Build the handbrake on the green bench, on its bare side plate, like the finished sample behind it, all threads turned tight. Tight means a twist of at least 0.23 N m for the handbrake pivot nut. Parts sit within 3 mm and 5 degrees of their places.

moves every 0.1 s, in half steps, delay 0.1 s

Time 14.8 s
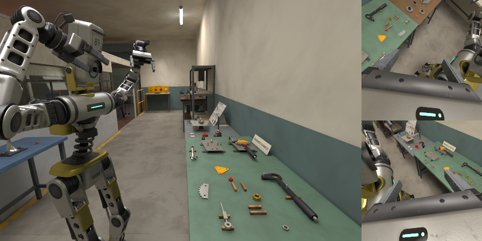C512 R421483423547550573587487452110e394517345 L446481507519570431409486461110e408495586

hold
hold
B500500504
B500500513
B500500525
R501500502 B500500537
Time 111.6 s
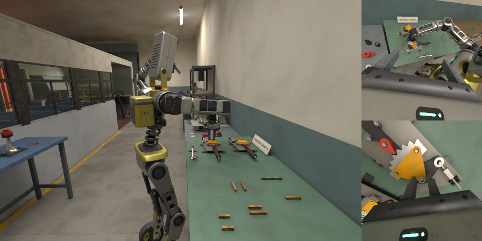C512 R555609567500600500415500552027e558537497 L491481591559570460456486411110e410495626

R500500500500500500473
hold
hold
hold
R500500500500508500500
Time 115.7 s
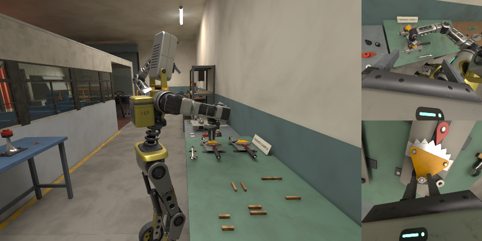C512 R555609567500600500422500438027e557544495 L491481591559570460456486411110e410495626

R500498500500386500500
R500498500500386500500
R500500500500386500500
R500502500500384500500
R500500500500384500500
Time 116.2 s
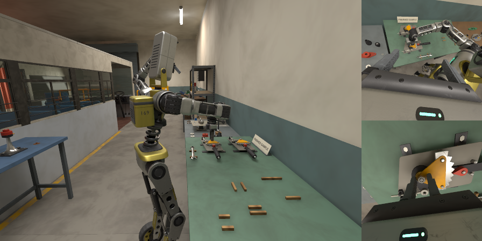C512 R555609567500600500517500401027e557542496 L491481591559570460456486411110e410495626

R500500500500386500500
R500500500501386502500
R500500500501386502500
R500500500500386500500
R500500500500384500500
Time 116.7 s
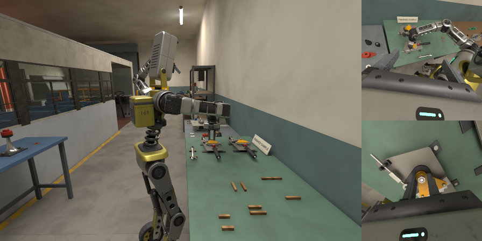C512 R555609567500600500595500469027e558540496 L491481591559570460456486411110e410495626

R500500500500384500500
R500500500500386500500
R500500500500386500500
R500500500501386502500
R500500500501386502500
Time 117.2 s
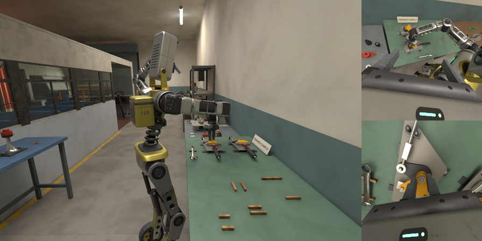C512 R555609567500600500571500570027e558539497 L491481591559570460456486411110e410495626

R500500500500386500500
R500500500500384500500
R500500500500384500500
R500500500500386500500
R500500500500386500500
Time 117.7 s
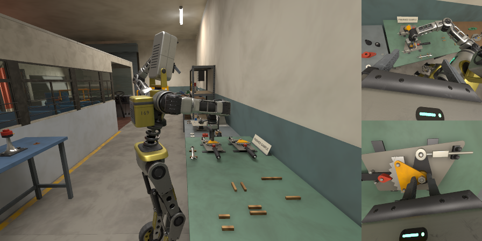C512 R555609567500600500470500595027e558537497 L491481591559570460456486411110e410495626

R500500500500392500500
R500500500500434500500
R500500500500478500500
hold
R500500500500500500500
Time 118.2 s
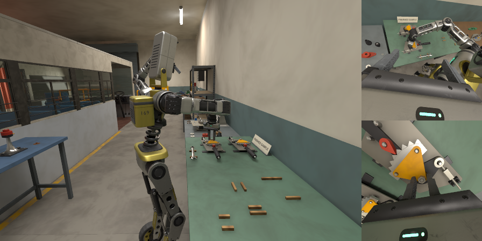C512 R555609567500600500414500551027e558537497 L491481591559570460456486411110e410495626

hold
R500500500500500500473
hold
hold
hold
R500500500500508500500
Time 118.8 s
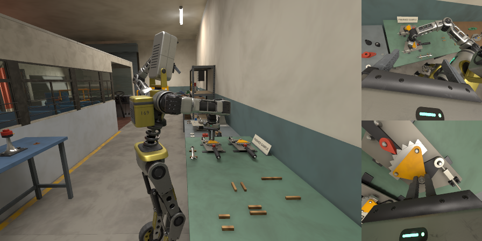C512 R555609567500600500414500551016e558537497 L491481591559570460456486411110e410495626

R500500500500548500500
R500500500500592500500
R500500500500612500500
R500500500500614500500
R500500500500614500500
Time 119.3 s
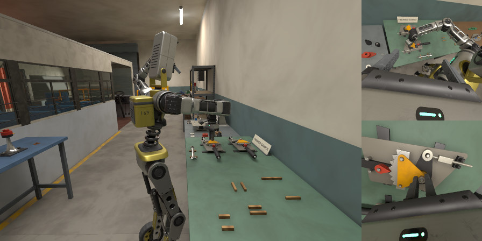C512 R555609567500600500466500594016e558537497 L491481591559570460456486411110e410495626

R502500499500614500500
R502500499500616500500
R502500499500616500500e501494502
R500500500500614500500
R500500500500614500500
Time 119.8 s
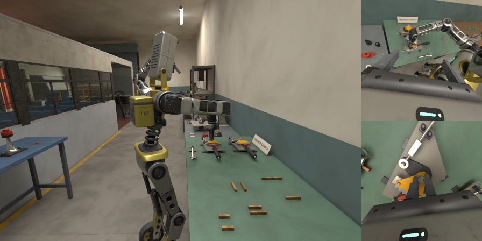C512 R555609567500600500568500574016e558538497 L490481591559570460456486411110e410495626

R502500499500616500500
R502500499500616500500
R502500499500614500500
R500500500498614501500
R500500500498616501500
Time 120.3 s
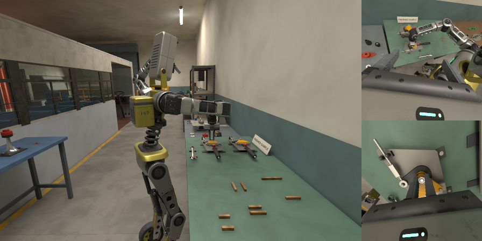C512 R555609567500600500599500485016e558539496 L491481591559570460456486411110e410495626

R500500500500616500500
R500500500500614500500
R500500500500614500500
R500500500500614500500
R500500500500616500500
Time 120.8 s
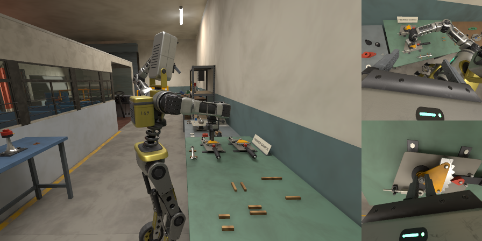C512 R555609567500600500522500402016e558541496 L491481591559570460456486411110e410495626

R500500500500616500500
R500500500500614500500
R500500500500614500500
R500500500500608500500
R500500500500568500500
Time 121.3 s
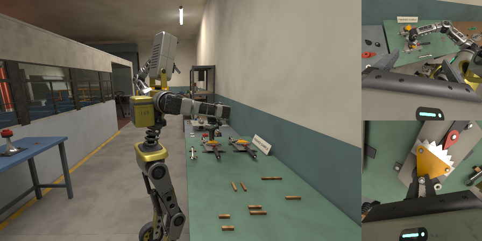C512 R555609567500600500424500435016e557543496 L491481591559570460456486411110e410495626

hold
hold
hold
R500500500500500500511
hold
hold
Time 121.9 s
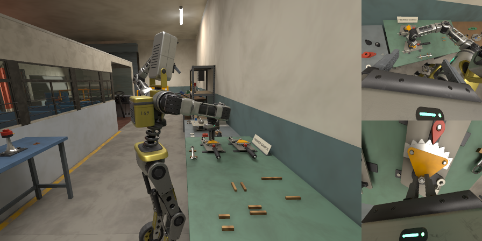C512 R555609567500600500413500451025e557544495 L491481591559570460456486411110e410495626

hold
R500500500500474500500
R500500500500428500500
R500500500500396500500
R500500500500386500500
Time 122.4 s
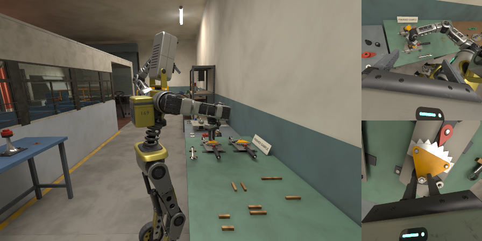C512 R555609567500600500428500431027e557543495 L491481591559570460456486411110e410495626

R500500500500386500500
R500500500500386500500
R500500500500384500500
R500500500500384500500
R500500500500386500500
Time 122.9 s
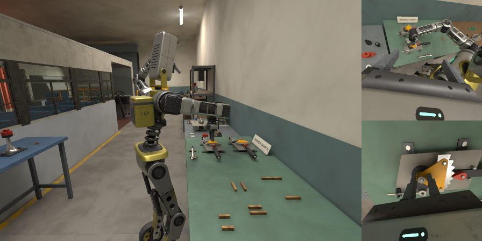C512 R555609567500600500527500404027e558541496 L491481591559570460456486411110e410495626

R500500500500386500500
R500500500500386500500
R500500500500386500500
R498500501500384500500
R498500501500384500500
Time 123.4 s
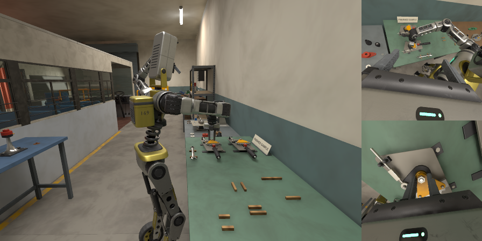C512 R555609567500600500598500479027e558539496 L491481591559570460456486411110e410495626

R500500500500386500500
R500500500500386500500
R500500500498386501500
R500500500498384501500
R500500500501384502500
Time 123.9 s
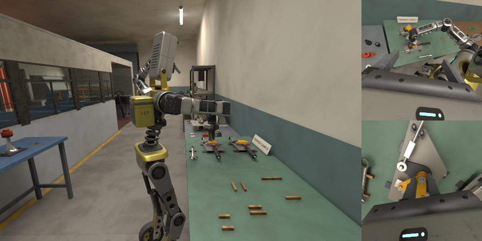C512 R555609567500600500563500577027e558538497 L491481591559570460456486411110e410495626

R502500499501386502500
R502500499500386500500
R501500502500386500500
R500500500500386500500
R500500500500386500500
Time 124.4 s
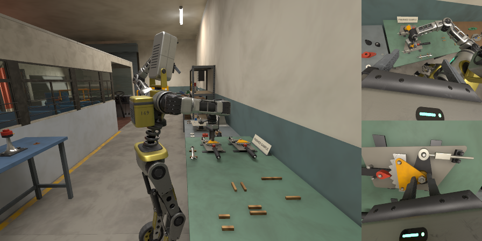C512 R555609567500600500460500592027e558537497 L491481591559570460456486411110e410495626

R500500500500410500500
R500500500500456500500
hold
R500500500
hold
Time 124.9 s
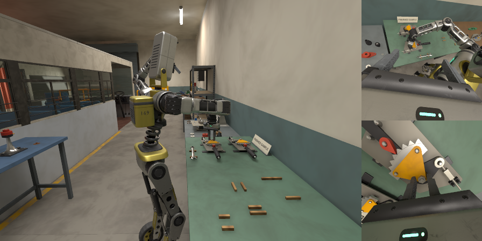C512 R555609567500600500414500551027e558537497 L491481591559570460456486411110e410495626

R500500500500502500473
hold
hold
hold
R500500500500524500500
R500500500500568500500
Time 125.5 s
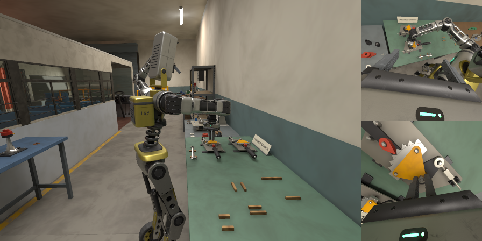C512 R555609567500600500414500552016e558537497 L491481591559570460456486411110e410495626

R500500500500600500500
R500500500500608500500
R500500500500608500500
R500500500500610500500
R500500500500610500500
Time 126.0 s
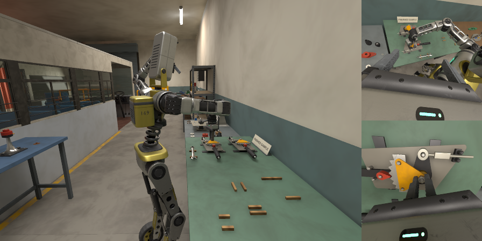C512 R555609567500600500483500598016e558538497 L491481591559570460456486411110e410495626

R500500500500610500500
R500500500500610500500
R500500500500610500500
R500500500500610500500
R500502500500610500500
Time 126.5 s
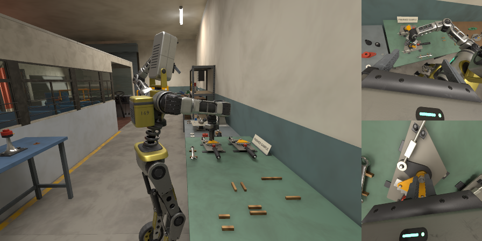C512 R555609567500600500577500564016e558539496 L491481591559570460456486411110e410495626

R500502500500610500500
R500502500500608500500e500498500
R500502500500608500500
R500502500500610500500
R500502500500610500500
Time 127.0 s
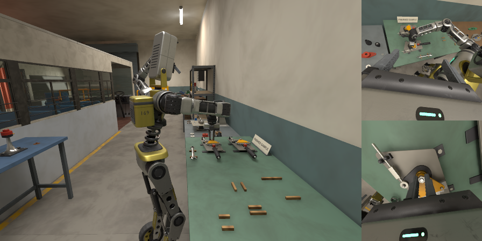C512 R555609567500600500594500467016e558539496 L491481591559570460456486411110e410495626

R500502500500610500500
R500502500500610500500
R500502500500610500500
R500502500500610500500
R500502500500610500500
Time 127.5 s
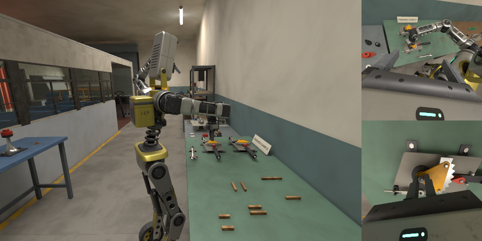C512 R555609567500600500519500402016e558541496 L491481591559570460456486411110e410495626

R500502500500592500500
R500502500500564500500
R500502500500540500500
R500502500500524500500
R500502500500514500500
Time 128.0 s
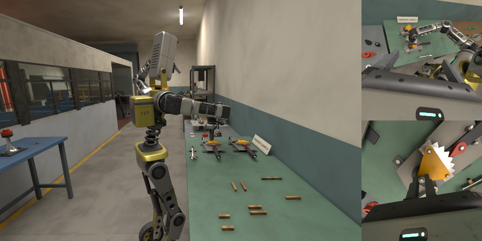C512 R555609567500600500450500413016e557543496 L491481591559570460456486411110e410495626

hold
hold
R500502500500504500522
hold
hold
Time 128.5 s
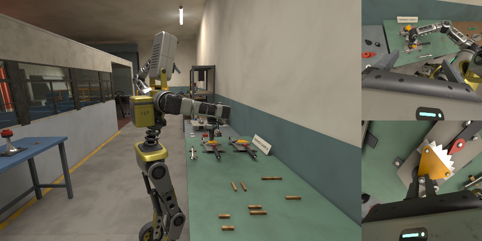C512 R555609567500600500446500416018e557543496 L491481591559570460456486411110e410495626

hold
hold
R500502500
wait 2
R500476500
R502450499
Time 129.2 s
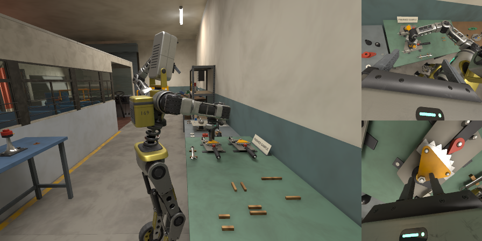C512 R555609567500600500444500417038e557543496 L491481591559570460456486411110e410495626

R511432490504496495500
R521428480508494489500
R537440467511494483500
R549458459516492478500
R553468455517490476500
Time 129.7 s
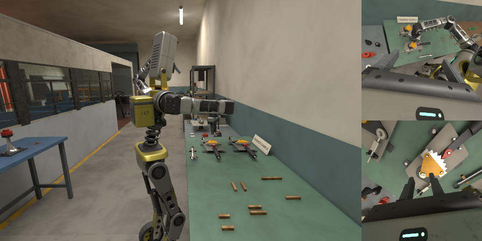C512 R560593562508600505448509415038e562534488 L491481591559570460456486411110e410495626

R555472454517490476500
R554474452518490475500
R552474453518490473500
R548476457515490477500
R543478462514490479500e496488430
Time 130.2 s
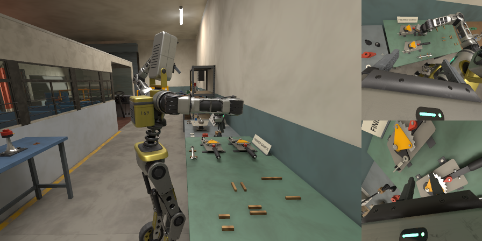C512 R574585549530592524461535415038e565530465 L491481591559570460456486411110e410495626

R535484471511494483500
R523488479508496489500
R512494489
hold
hold
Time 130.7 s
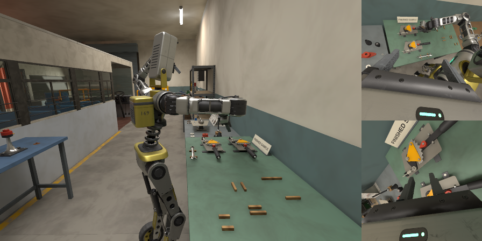C512 R582581542540585534472547416038e563529452 L491481591559570460456486411110e410495626

hold
hold
hold
hold
hold
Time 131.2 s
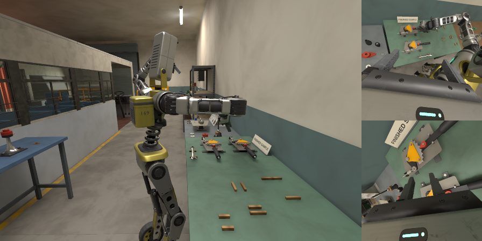C512 R582581542540585533471546416038e563529452 L491481591559570460456486411110e410495626

hold
hold
hold
hold
hold
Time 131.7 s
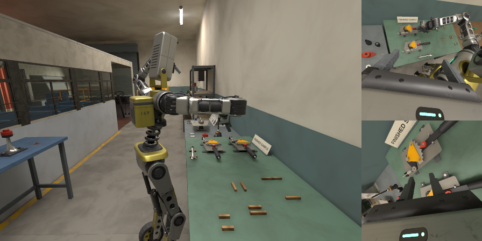C512 R582581542540585533471546416038e563529452 L491481591559570460456486411110e410495626

done
